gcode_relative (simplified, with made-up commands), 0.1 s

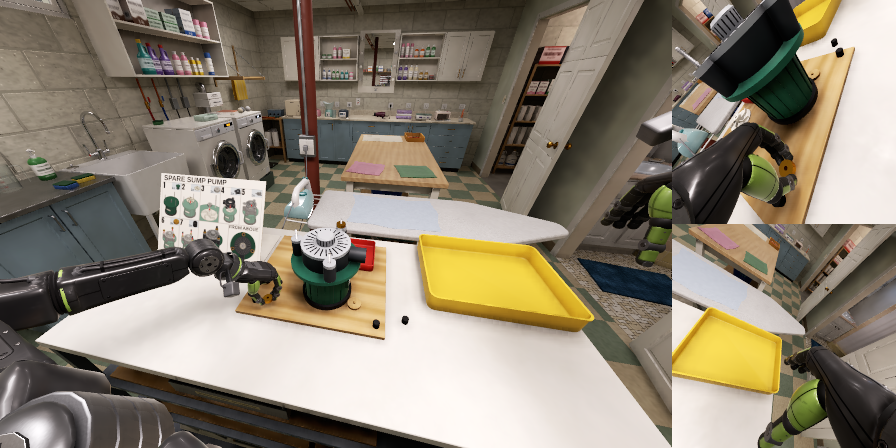R 578 -238 1209, -1 0 -100, 100 -4 -1, 96, tips 15 -12 123, 21 106 124, 4 106 125, -13 107 122, -28 104 102. L 378 404 908, -1 -1 -100, -92 39 1, 17, tips 15 -30 124, 23 -61 125, 6 -62 125, -10 -43 56, -22 -42 51. Base. Camera 101 43 1424, 74 39 -55, 47 -88 0

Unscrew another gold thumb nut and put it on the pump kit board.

T2 G91 G1 X-0.4 Y0.0 Z-6.2 A0.0 B0.0 C0.0 S2.0
